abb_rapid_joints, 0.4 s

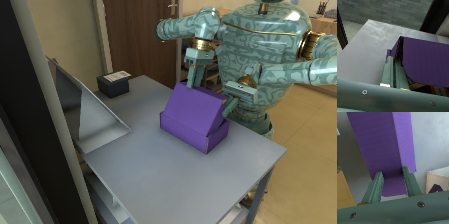R joints 110 16 -74 95 127 -129 32, 553 -34 180, 26 1 -97, 97 0 26, 38. L joints 116 31 -116 133 52 -109 145, 562 102 123, 93 -5 -37, -7 -100 -4, 2. Torso joints 190. Base. Camera 1149 375 534, -62 -55 -55, -67 75 0
T_ROB_R: MoveAbsJ [109.6,16.2,-74.2,95.0,126.8,-129.2,32.4], vmax, fine, tool0;
T_ROB_R: g_MoveTo 38.1;
T_ROB_L: MoveAbsJ [116.3,31.0,-115.6,133.3,51.6,-109.4,145.3], vmax, fine, tool0;
T_ROB_L: g_MoveTo 1.8;
Set_torso [190.4];
Set_base [0.0,0.0,0.0];

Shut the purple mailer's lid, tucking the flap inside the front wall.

T_ROB_R: MoveAbsJ [109.6,16.2,-74.2,95.0,126.6,-129.2,32.4], vmax, fine, tool0;
T_ROB_L: MoveAbsJ [116.5,31.2,-116.0,133.5,51.0,-109.0,144.4], vmax, fine, tool0;
T_ROB_L: g_MoveTo 15.8;
Set_base [0.0,-0.2,0.0];
